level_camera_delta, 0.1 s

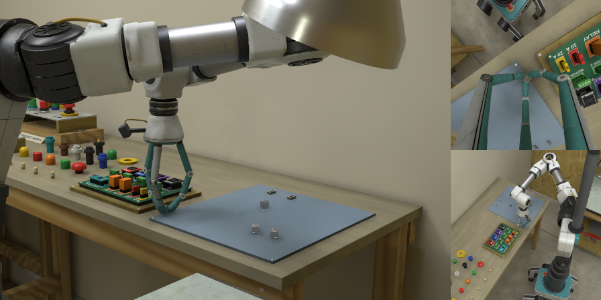R -126 403 1230, 0 100 0, 25 0 97, 12, tips 0 -10 198, 12 6 199, -12 6 199. Base. Camera 418, 0 22 98, 100 -2 0

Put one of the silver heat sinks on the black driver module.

R500488501500500500488t500501500i491498498m508499498 B500500500
